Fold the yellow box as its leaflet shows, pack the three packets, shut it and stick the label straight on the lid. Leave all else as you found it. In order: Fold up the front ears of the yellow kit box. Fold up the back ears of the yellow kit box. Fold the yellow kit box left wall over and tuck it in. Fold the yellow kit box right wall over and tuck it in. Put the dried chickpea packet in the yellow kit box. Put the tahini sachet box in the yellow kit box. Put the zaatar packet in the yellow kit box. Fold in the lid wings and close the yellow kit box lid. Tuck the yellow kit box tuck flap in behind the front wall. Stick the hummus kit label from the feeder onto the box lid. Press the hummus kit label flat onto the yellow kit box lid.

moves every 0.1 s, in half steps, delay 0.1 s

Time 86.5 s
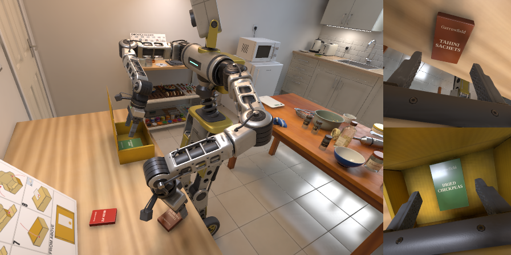C532 R441632444469594486459500591084e427557512 L501643354523594526426500567078e551568367

L495542493
L494536496
L497520497
hold
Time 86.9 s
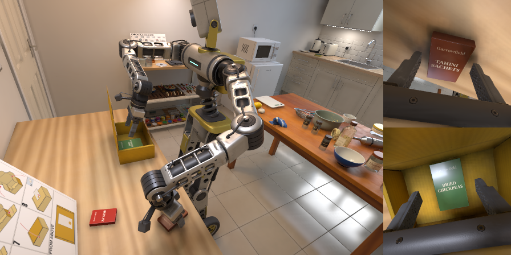C532 R441632444469594486459500591084e427557512 L499652353523594526426500567078e547573368

hold
L500498500500500500497
L499500498500500500496
L500500500500500500497
hold
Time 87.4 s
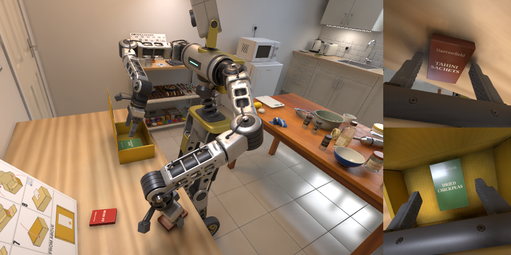C532 R441632444469594486459500591084e427557512 L499652353523594526426500567074e546573368

L500500500500500500497
hold
L500500500500500500497
hold
